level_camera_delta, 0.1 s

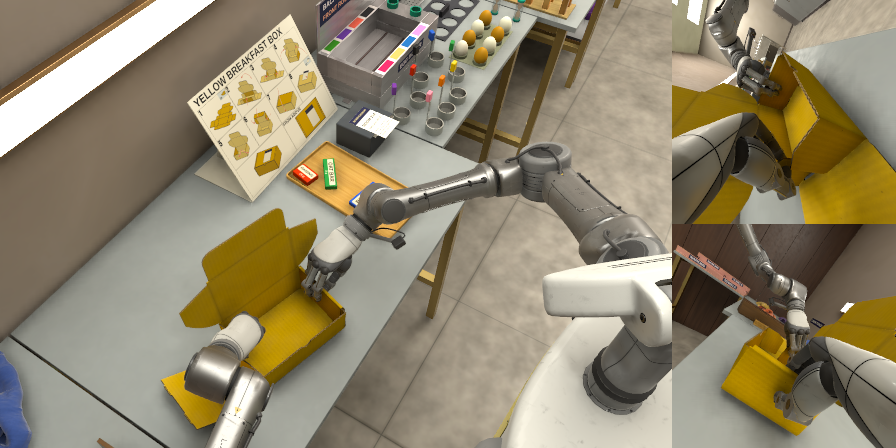R -31 1109 693, -29 92 -28, -70 -40 -59, 5, tips 18 43 131, 25 64 135, 7 64 134, -11 47 61. L -200 1117 576, -35 87 36, -60 9 -79, 0, tips 18 -42 122, 20 -55 123, 7 -49 67, -11 -47 60. Base. Camera 1969, 0 78 62, 100 0 0

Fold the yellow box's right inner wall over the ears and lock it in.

R499500499499500500495t499516494i499489496m499488493r500499500 L500501500500500500500t501479489i504518488m500500500r500500500 B500500500
